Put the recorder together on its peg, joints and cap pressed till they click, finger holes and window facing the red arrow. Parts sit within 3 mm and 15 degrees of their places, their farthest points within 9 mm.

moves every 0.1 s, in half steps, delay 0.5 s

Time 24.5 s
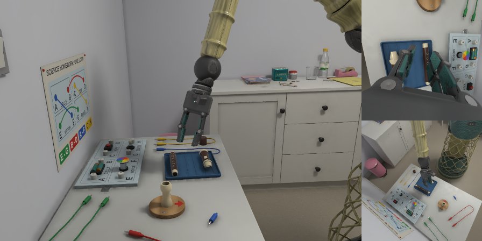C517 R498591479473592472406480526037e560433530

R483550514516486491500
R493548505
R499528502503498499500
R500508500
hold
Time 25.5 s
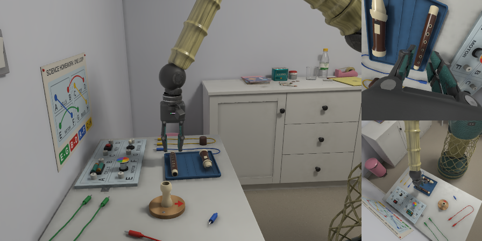C517 R485602493497600499400497493037e551446521

R502542501e483528498
R503536499499502502500e487524500
R500524500
R501512498500500500500
hold
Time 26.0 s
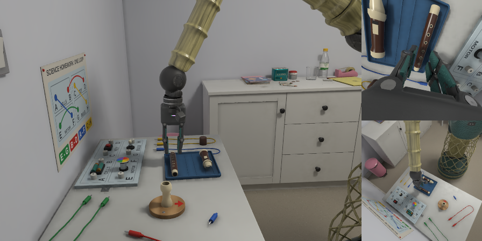C517 R485606493497600499400497493028e549449519

hold
hold
R500500500500500500487
hold
hold
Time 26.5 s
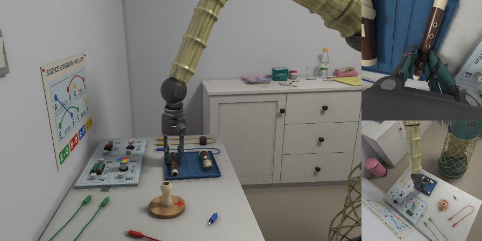C517 R486613493496600498400496494028e547453519

hold
R502486501
R501462498500500500493
R501442494495504504504
R500434487489512512500
R500440479483518518500
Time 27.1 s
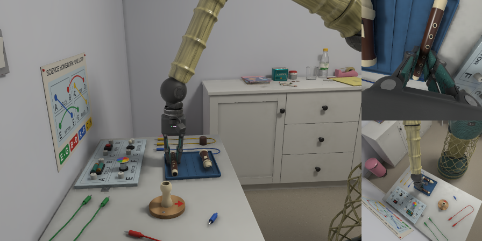C517 R486613493496600498400496494021e547453519

R500454475480522521500
R499466472478522520500
R499472468478522520500
R500476463477522522500
R501478462479522522500
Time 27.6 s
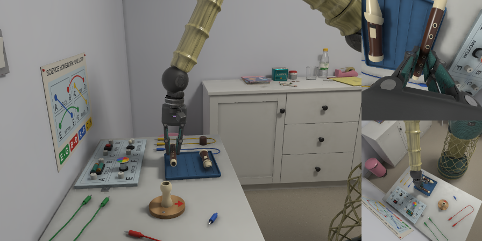C517 R486603491492600495400492498021e552445521

R501482462479524522500
R500486459479524522500
R500488459479522522500e501500473
R500490459479522522500e499502472
R500490459477522522500e497508471
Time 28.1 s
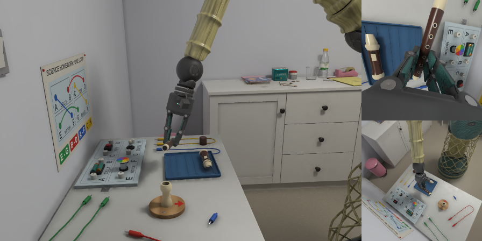C517 R485593482468592478407473525021e559435523

R500490459477522522500e495512468
R500488459479522522500e492514468
R501488460479522522500e490518467
R501490460479522522500
R500490459479522522500
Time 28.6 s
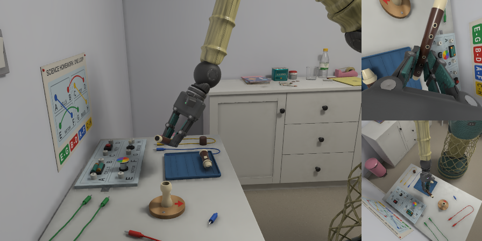C517 R485589471444577471422463551021e559435515

R500488459479522522500
R501490460479522522500
R501488460479522522500e486534458
R501490460479522522500e486536454
R500488459479522522500e487540457
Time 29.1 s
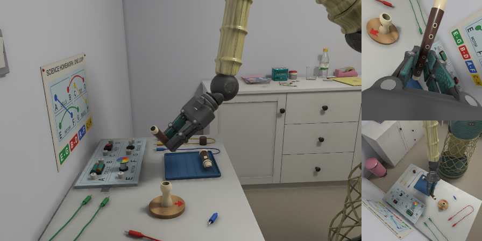C517 R485586460423557471443462573021e557440506

R500488459477522522500e486544458
R501490460477522522500
R501490460479524522500
R501494460479524522500
R501496460479522522500
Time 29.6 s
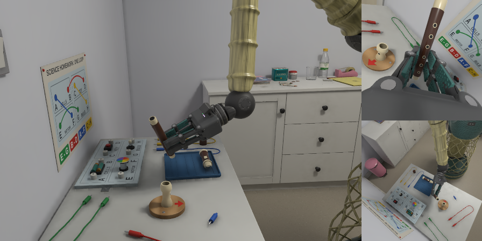C517 R485583449409535479468469590021e553450495

R502500458479522522500
R502506455480522521500e495564447
R502514455483518518500
R503520454490510510500
R502516467495504504500
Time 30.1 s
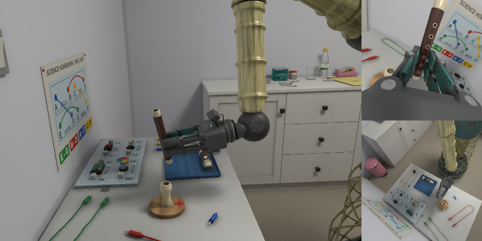C517 R485580439401515494491483598021e550460486

R501508485499500502500
hold
hold
hold
hold
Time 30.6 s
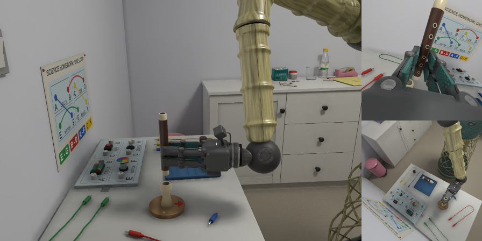C517 R485584426401498511511500599021e548477473

R498506499500502500500
R498516499500504500500
R498520499
R500520500
R500518500
R500520500
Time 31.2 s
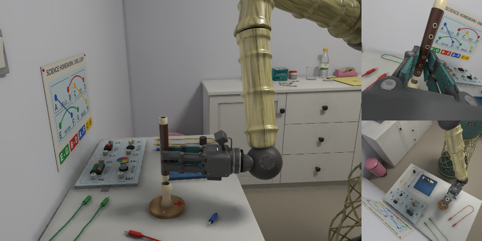C517 R485584425401498510510500599021e548478473

R500516500
hold
R498504499500500500500
hold
R498506499
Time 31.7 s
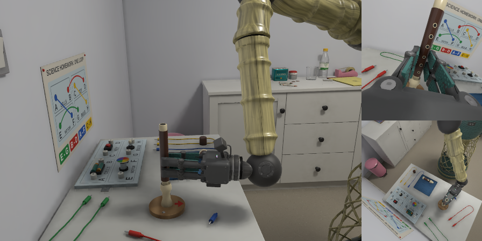C517 R485589425401497512512500599021e547484471

R497510501
R497514501499500497500
hold
hold
R500506500500500500505
R500500500500500500519
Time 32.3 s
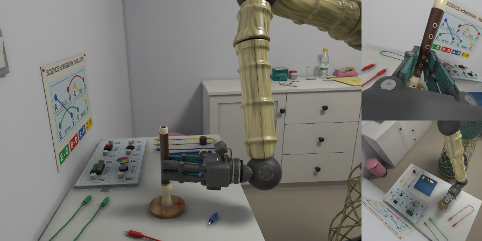C517 R485590425401497512512500599021e547484471

Re503496495
hold
hold
hold
hold
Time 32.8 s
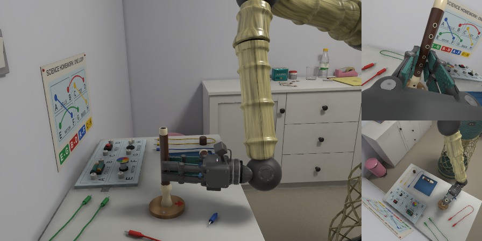C517 R485591425401497512512500599024e547485471

R523494496
R546492495501498498500
R557492499508490493500
R555492507515484485500
R541494520518480480500e514438517
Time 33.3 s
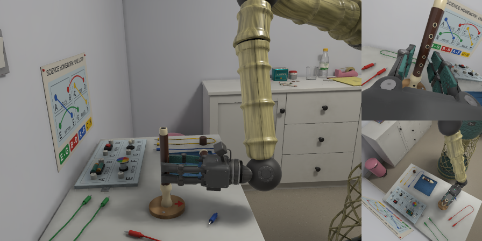C517 R485591425401497512512500599040e547484471

R527498531519478478500
R515500535520478477500
R508500539521478478500
R507498541520478479500
R507498541519478478500e510442544
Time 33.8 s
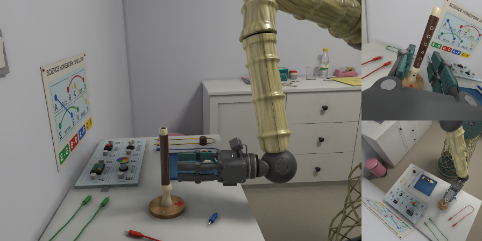C517 R497589425400505504503492600040e550474472

R507500541520476477500e513440546
R507502541520476477500e514444549
R508500539519478478500
R508498539519478478500
R507500541520478477500
